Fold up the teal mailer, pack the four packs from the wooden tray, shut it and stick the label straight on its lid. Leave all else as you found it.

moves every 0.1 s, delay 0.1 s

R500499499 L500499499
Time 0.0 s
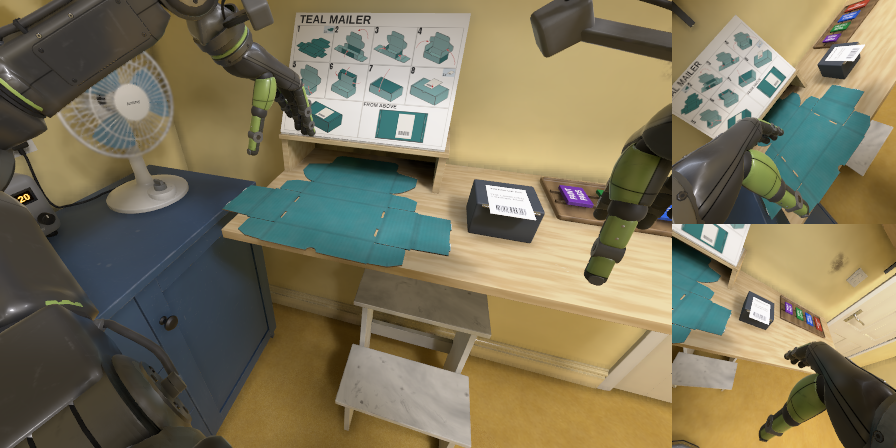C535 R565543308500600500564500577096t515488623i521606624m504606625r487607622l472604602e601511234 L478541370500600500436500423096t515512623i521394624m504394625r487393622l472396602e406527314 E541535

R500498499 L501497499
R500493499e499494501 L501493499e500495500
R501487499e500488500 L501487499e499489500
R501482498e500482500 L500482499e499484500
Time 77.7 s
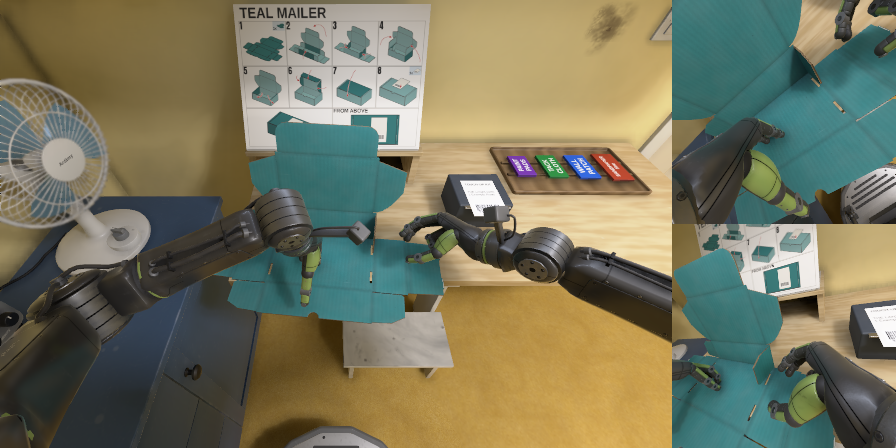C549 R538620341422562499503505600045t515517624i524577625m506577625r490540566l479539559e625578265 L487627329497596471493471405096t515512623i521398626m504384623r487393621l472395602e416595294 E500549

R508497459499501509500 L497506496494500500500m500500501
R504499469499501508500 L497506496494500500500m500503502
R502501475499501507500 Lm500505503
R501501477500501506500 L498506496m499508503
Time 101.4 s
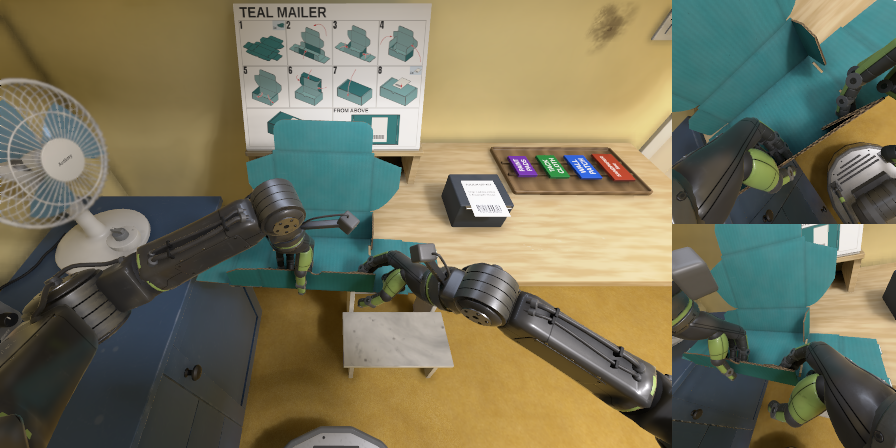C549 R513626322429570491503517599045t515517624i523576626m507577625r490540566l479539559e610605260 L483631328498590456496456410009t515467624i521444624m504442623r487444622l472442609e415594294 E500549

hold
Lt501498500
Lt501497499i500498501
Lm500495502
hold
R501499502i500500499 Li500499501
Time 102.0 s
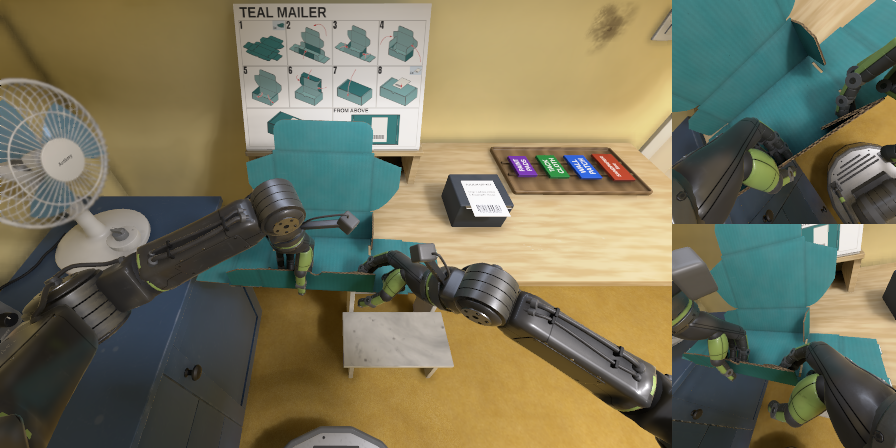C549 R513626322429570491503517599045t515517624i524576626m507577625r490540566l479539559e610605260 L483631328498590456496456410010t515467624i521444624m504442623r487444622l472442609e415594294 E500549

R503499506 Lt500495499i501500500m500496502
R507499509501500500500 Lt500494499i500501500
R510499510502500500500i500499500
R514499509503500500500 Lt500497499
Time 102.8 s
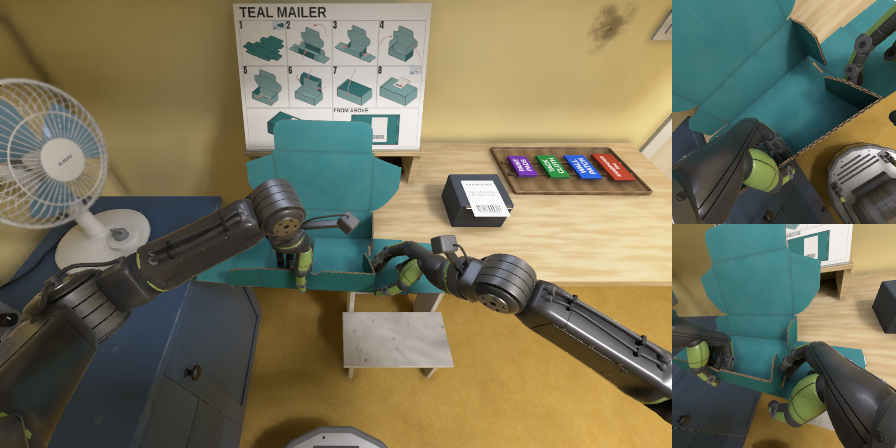C549 R522626328429570492501512599045t515517624i524576625m507577625r490540566l479539559e616599259 L483631328498590456496456410006t515464623i521444624m504442623r487444622l472442609e415595294 E500549

R526498490511498491500 Lt500498500i500500501
R522498490512500488500
R517498493511503487500
R514498494511504487500 Lt500499500
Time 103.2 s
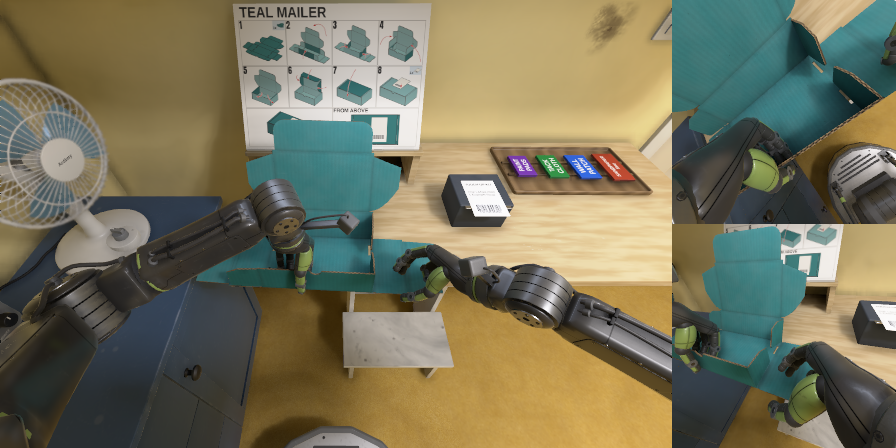C549 R534626325439579501499498600045t515517624i524577625m507577625r490540566l479539559e623590252 L483631328498590456496456410007t515465624i521444624m504442623r487444622l472442609e415594294 E500549

R512499495512504488500 Li500499500
R510500496512505489500 Lt501500500
R509501496512505489500 Lm500495502
R507502497513505489500 Lt500501500i500498501
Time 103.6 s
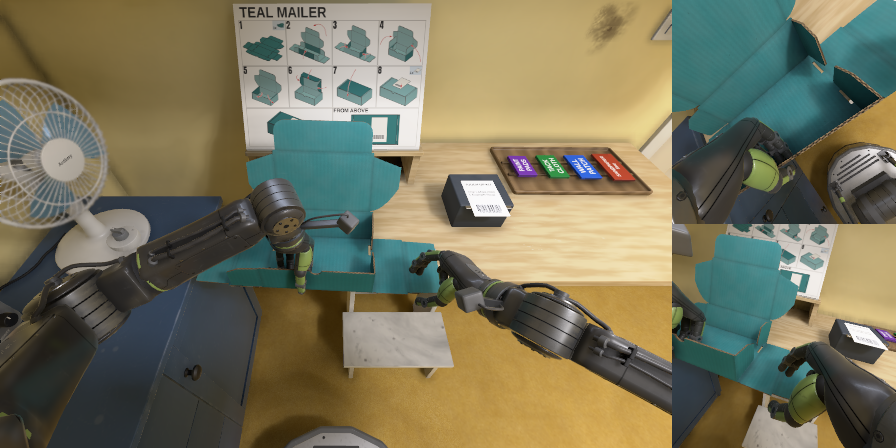C549 R540626324454587520503480598045t515517624i524577625m507577625r490540566l479539559e624591246 L483631328498590456496456410008t515466624i521444624m504442623r487444622l472442609e415594294 E500549

R506503497514505490500 Lt500499500i500499501
R505504497514506490500 Lt500497499
R504504496514506491500e488517481 Lt500495499i500500501m500496501
R504505497514505491500 Lt500496499
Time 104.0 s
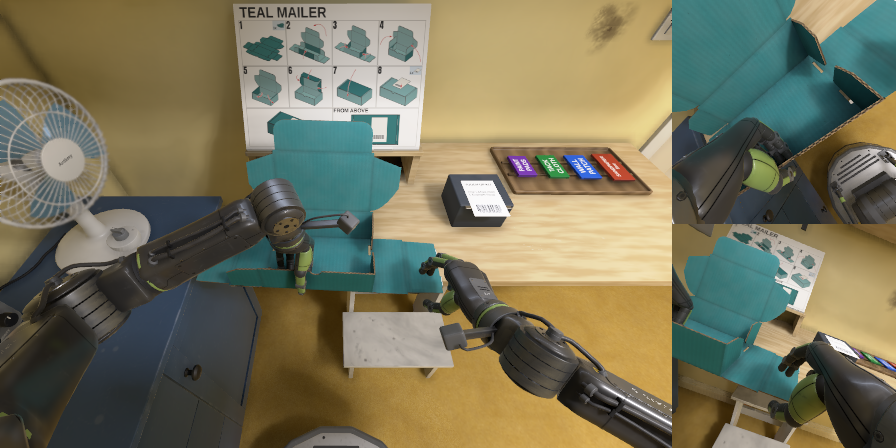C549 R545628324470586541506459591045t515517624i524577625m507577625r490540566l479539559e621597238 L483631328498590456496456410009t515468624i521444624m504442623r487444622l472442609e415594294 E500549

R503506497515505491500
R503506497515506491500 Lt500498500i500499500
R503506497515506491500
R502506498515505491500 Lt500499500m500495502
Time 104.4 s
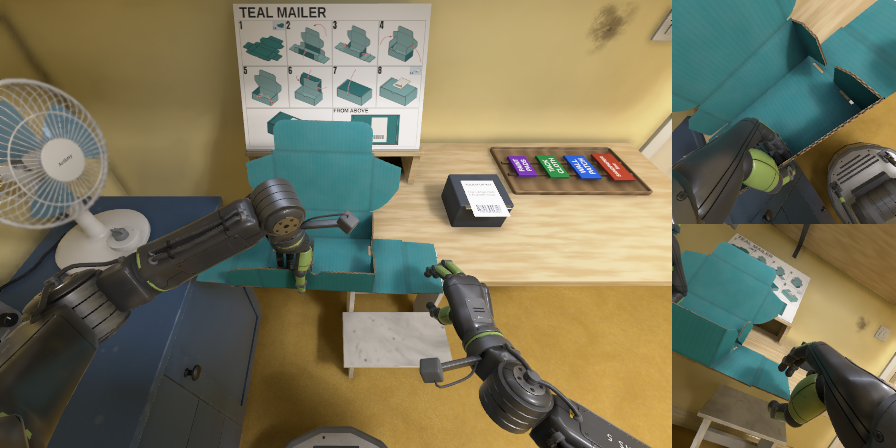C549 R547630324485578561507439579045t515517624i524577625m507577625r490540566l479539559e614605228 L483631328498590456496456411007t515466624i521445624m504442623r487444622l472442609e415595294 E500549

R502507498515505492500
R502508499514505492500e482513489
R500507499513505492500e485511494 Lt500498499
R499503499508503496500 Lt500497499i500501500
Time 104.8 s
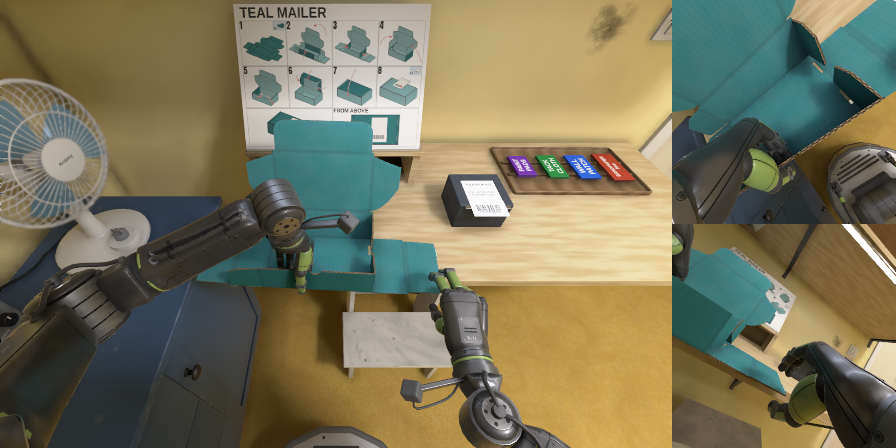C549 R549633324499563578504422563045t515517624i524577625m507577625r490540566l479539559e606611221 L483631328498590456496456410008t515466624i521444624m504442623r487444622l472442609e415595294 E500549

hold
Lt500495499i500502500m500497502r500501499
Lt500494499
Li500503499
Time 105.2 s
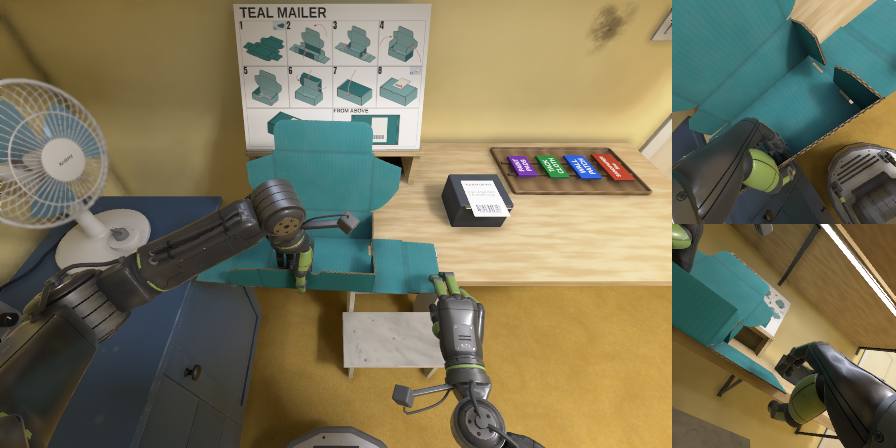C549 R549634324503557582503418557045t515517624i524577625m507577625r490540566l479539559e603613220 L483632328498590456496456410007t515465623i521444624m504442623r487444622l472442609e415595294 E500549

Lt500497499i500502499
R500499499 Lt499500500i500501500
Lt500501500m500496501
Li500500501
Lt500501500
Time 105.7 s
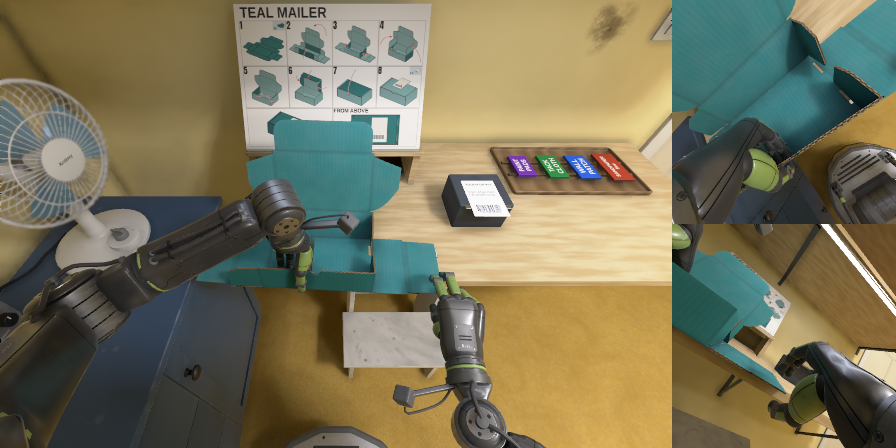C549 R549634324503557582503418557045t515517624i524577625m507577625r490540566l479539559e604613220 L483632328498590456496456410005t515464623i521444624m505442623r487444621l472442609e415595294 E500549

hold
Lt500499500
R499498508 Lt500497500i500501500
R499496521
R501486522500498503500
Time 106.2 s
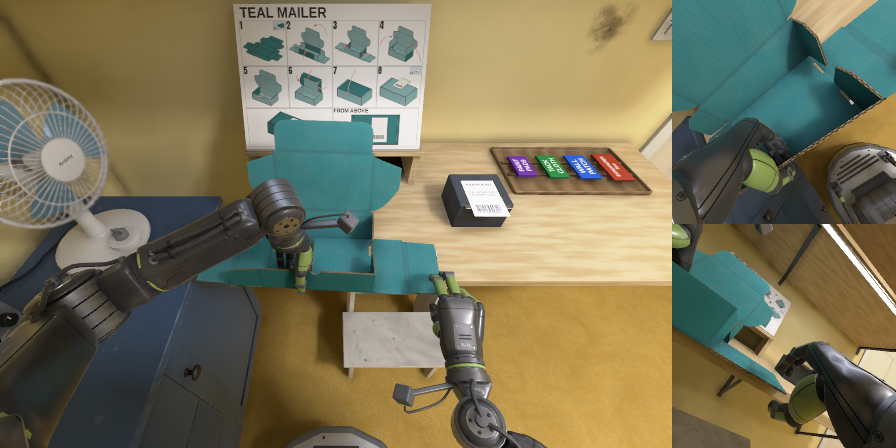C549 R549634325503557582503418557045t515517624i524577625m507577625r490540566l479539559e603613221 L483632328498590456496455411007t515466624i521445624m505442622r487444621l472442609e415595294 E500549

R502472510500494508500
R499462502500491511500 Lt500499500i500499500m499495502r500499500
R495461500500491512500
R489462501500492512500e515489513 Lt501500500
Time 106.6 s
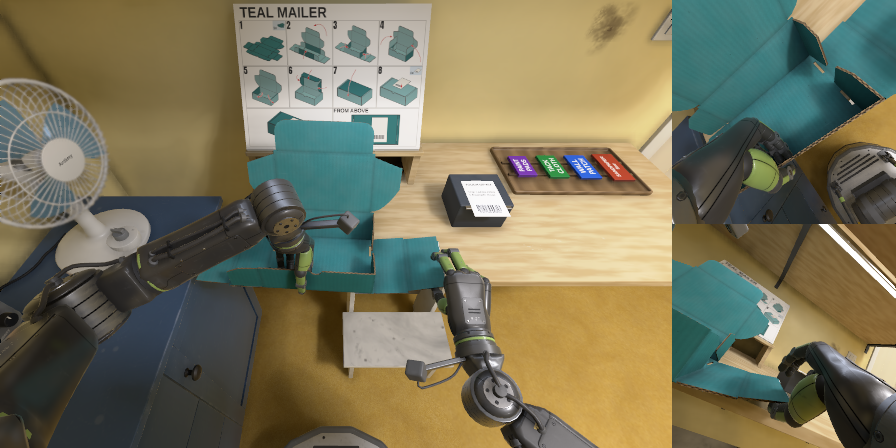C549 R549623331491558581507419558046t515516624i524577625m507577625r490540566l479539559e608611225 L483632328498590456496455411007t515466624i521445624m505443622r487444621l472442609e415595294 E500549

R483464503499493512500 Li500499501
R476468504498494510500 Lt500499499
R471474504497495508500 Lt500497499i501500500
R466480505496496507500 Lt500496499
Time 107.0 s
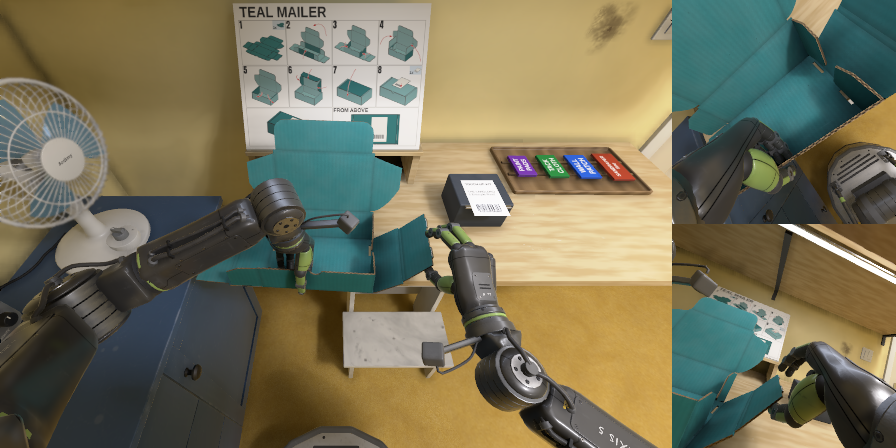C549 R541608332472556578514422561046t514516624i524577625m507577625r490540566l479539559e611609232 L483631328498590456496456411008t515467624i520445624m504442622r487444621l472442609e415594294 E500549

R463486505495497506500e477518530 Lt500495499i500501500
R472492505492497506500t501502501 Lt500493499i500503500m500496502
R488497505487497505500 Lm500497502
R498501504484497503500t502502500 Li500503499
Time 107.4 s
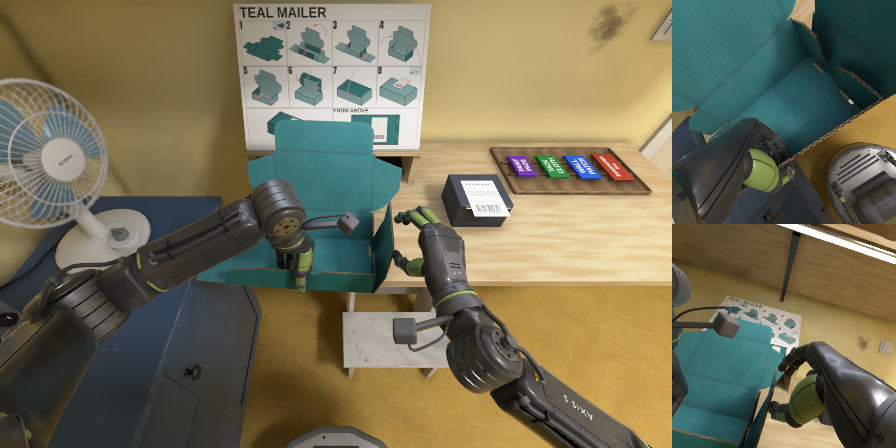C549 R527602334463560571518430569045t514517624i524577625m507577625r490540566l479539559e603615244 L483632328498590456496456410005t515464623i521445624m504442622r487444621l472442609e415595294 E500549

R501502504483497502500t502501500 Lt500499500i500501500m500496502
R501503504483496502500 Lt500501500m500495502
R501503504483495502500 Li500499500
R501504504484494502500t501499500 Lt501501500m500494502
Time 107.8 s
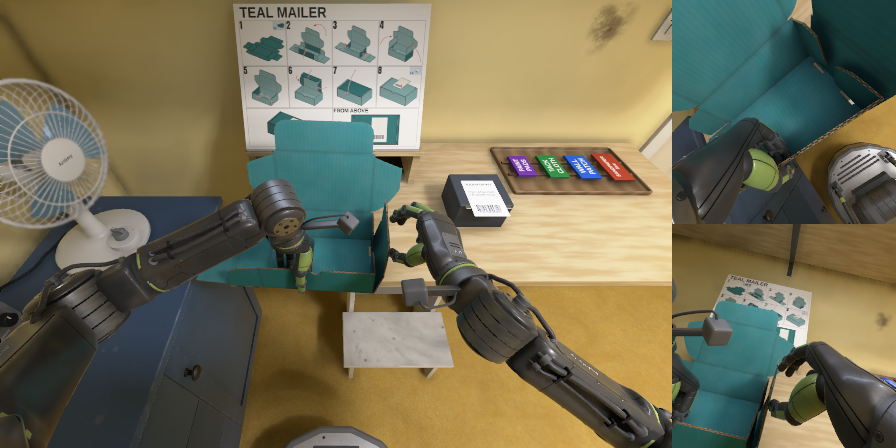C549 R527604335457574552517450585043t515519625i524577625m507577625r490540566l479539559e606611255 L483632328498590456496456410005t515464623i521445624m504443623r487444621l472442609e415595294 E500549

R501506504485492500500t501498500 Lt501501500i500498500r500499500
R494504504488489498500t500499500i500499500 Li500499501
R483499503493486496500t499499500 Lt500496499i500501500m500496502
R480498502496483494500i500499501 Lt500491498i500503500
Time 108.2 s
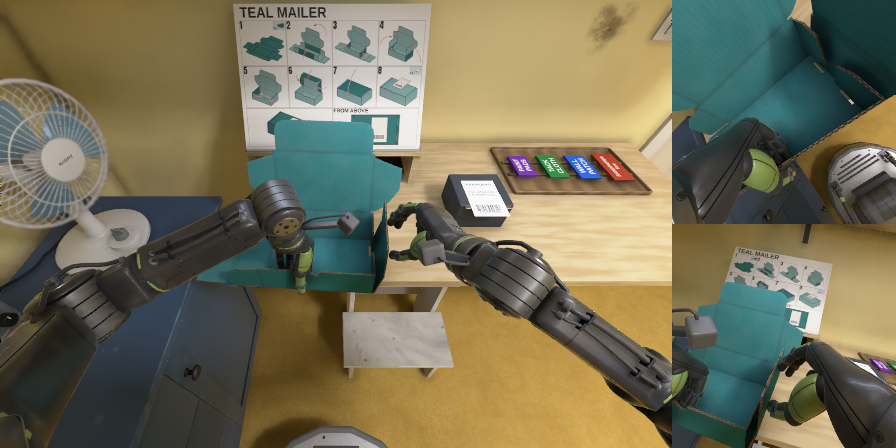C549 R527607337453583529506470595045t516517625i523577625m507577625r490540566l479539559e610603264 L483632328498590456496456410009t515467624i521444624m504442622r487443621l472442609e415595294 E500549

R485499501498482494500
R492500500500483494500 Lm500496502
R495501500501483495500 Lt500497499
R495502500502483495500i501499500 Lt500499500i500501500
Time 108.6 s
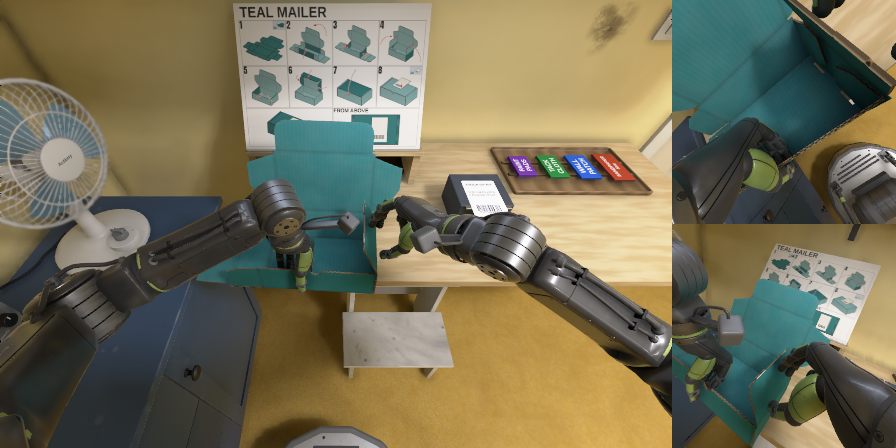C549 R521607337455588514478474594045t515517625i523577626m507577625r490540566l479539559e611597271 L483632328498590456496456410003t515462623i521445624m505443622r487443621l472442609e415595293 E500549

R496503500502483495500 Lt500501501m500495502
R496503500502483495500i501499499 Lt500501501i499500500
R496503501503483495500 Lt500501500i500499500
R496503501504483494500 Lr500499500
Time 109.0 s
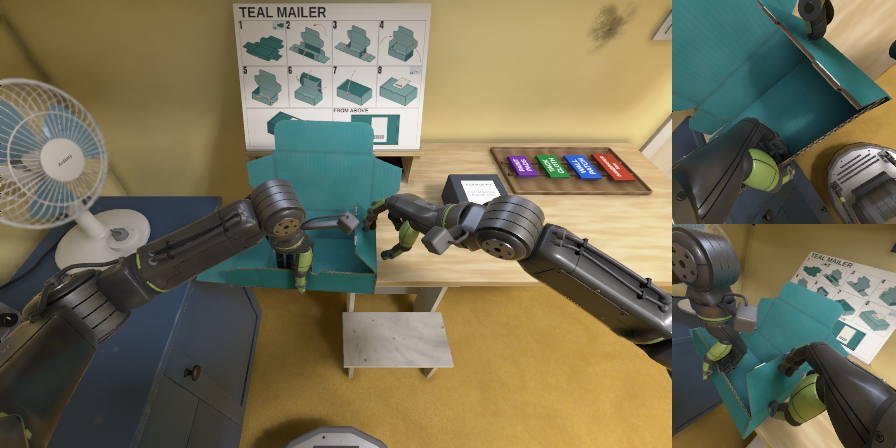C549 R519608337460591505453474584045t515517625i524576626m507577625r490540566l479539559e613591275 L483632328498590456496456410006t515465624i521445624m504443622r487443621l472442609e415595294 E500549

R496504501504483494500 Lt501500500i500498501m500494503
R495504501504483495500 Li500499501
R496504501504483495500 Lt501497499i500500501m499495502
R496505500504483495500i500501501 Lt500496499
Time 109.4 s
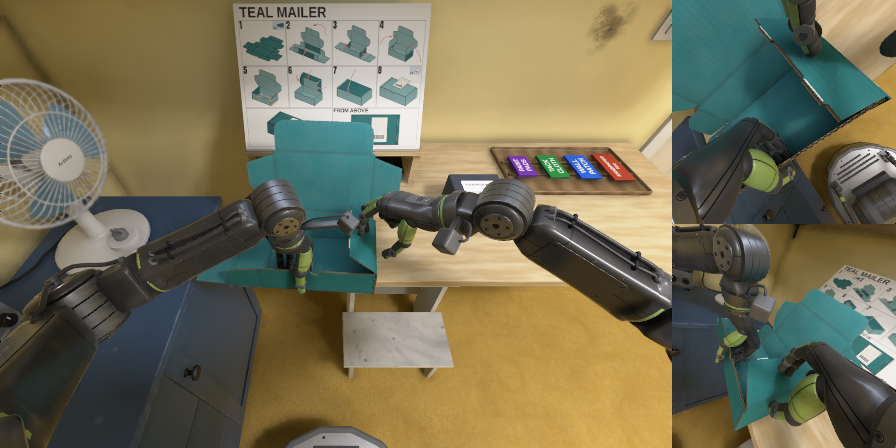C549 R519610338466594501431474567044t515517625i524576625m507577625r490540566l479539559e612588279 L483632327498590456496455411008t515466624i521445624m504443623r487442621l472442609e415595294 E500549

R496505501505483495500 Lt500497500
R497504500504487497500 Lt500499500i500499500m500495502
Lt500499500
R499500499500499499500 Lt500499500
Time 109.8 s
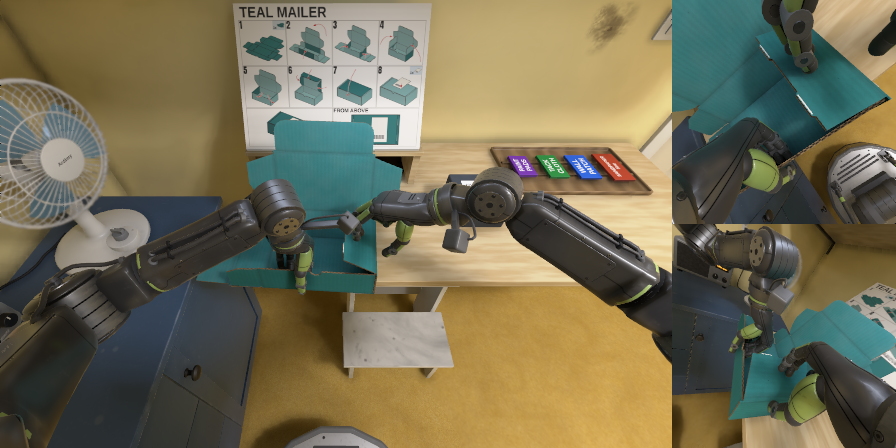C549 R518612338471596500416475547045t515517625i523577626m507577625r490540566l479539559e610587282 L483632327498590456496455411007t515466624i521445624m504443622r487442621l472442609e415595293 E500549

R499500499
hold
R498502500501496498500i501501500
R497505500502491497500
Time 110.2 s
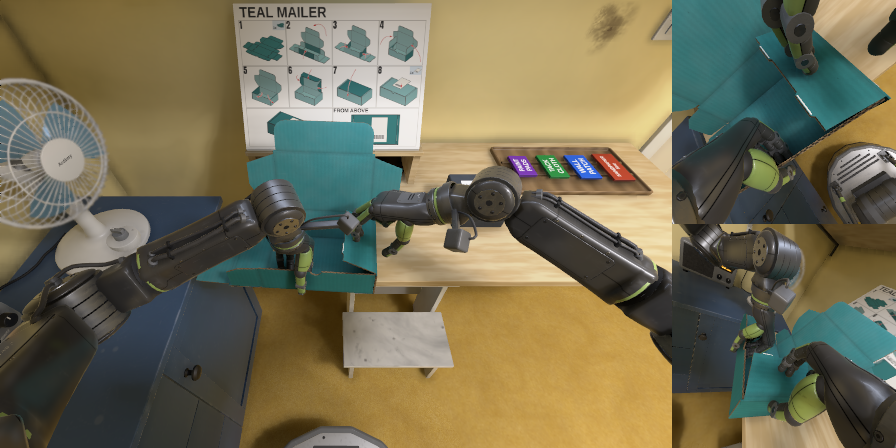C549 R518612338472596500415475546045t515517625i523577626m507577625r490540566l479539559e609587283 L483632327498590456496456411008t515466624i521445624m504443623r487442621l472442609e415595294 E500549

R496507501503487496500 Lm500495502
R496508501503486495500
R497509500503486495500i501500500
R498510499503486496500
